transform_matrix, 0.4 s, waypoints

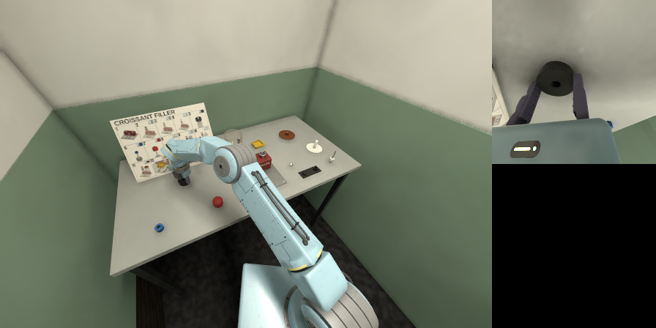R 499 515 24, 1 -1 -100, -42 -91 0, 52. Base. Head 5 45. Camera 21 191 647, 70 6 -71, 8 -100 0
matrix: 0.906 -0.423 0.006 0.499 -0.423 -0.906 -0.005 0.515 0.008 0.002 -1.000 0.024; gripper: 0.052
base: 0.000 0.000 0.000
head: 0.084 0.789

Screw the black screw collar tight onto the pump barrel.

matrix: 0.906 -0.422 0.006 0.499 -0.422 -0.906 -0.005 0.515 0.008 0.002 -1.000 0.035; gripper: 0.043
head: 0.083 0.789
